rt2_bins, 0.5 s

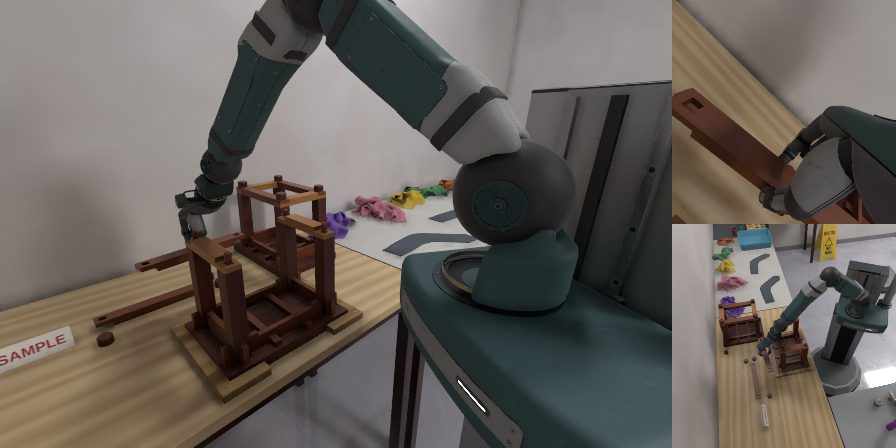R 481 -468 962, 4 3 -100, 59 -80 1, 15, tips 15 25 124, 16 67 125, 7 44 63. Base. Camera 316 287 1267, -21 -92 -33, -97 22 0

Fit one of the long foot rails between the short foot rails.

0 63 135 182 128 130 108 254 128 128 128 128 128 128 128 128 128 128 128 128
